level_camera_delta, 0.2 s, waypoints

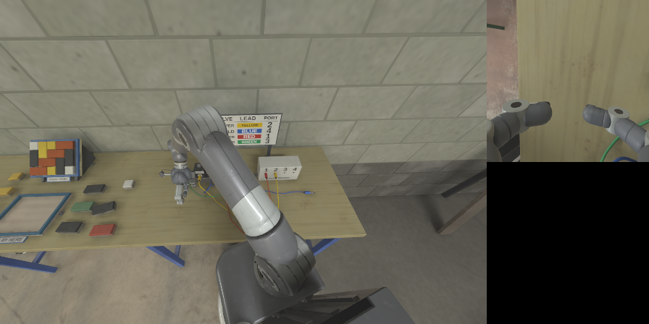R -306 750 407, -5 86 -50, -7 50 86, 33, tips 0 -30 158, 30 125 157, 0 27 160, -30 125 157. Base. Camera 834, 0 75 66, 100 0 0

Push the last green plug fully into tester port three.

R496512502500500500499t500500500i500500500m500500500r500499500
